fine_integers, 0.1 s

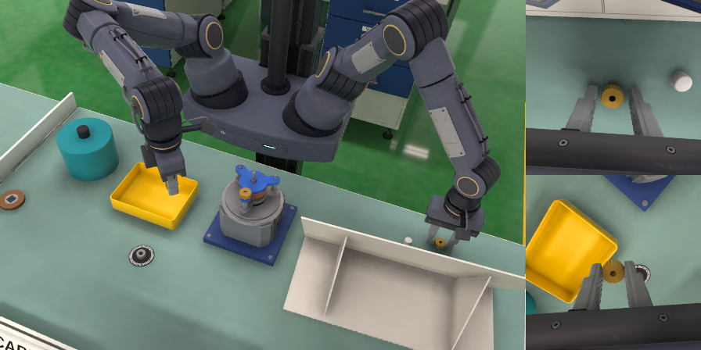R 512 -44 155, 0 0 -100, 73 68 0, 24. L 326 533 16, 1 0 -100, 1 -100 0, 36. Base. Camera 1066 334 916, -64 -21 -74, -36 93 4
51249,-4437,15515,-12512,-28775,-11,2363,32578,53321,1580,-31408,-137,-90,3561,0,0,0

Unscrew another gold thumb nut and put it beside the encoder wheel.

53324,-7121,13691,-18991,-24971,-5,0,32594,53335,1578,-31408,-134,-90,3561,-2,-2,2
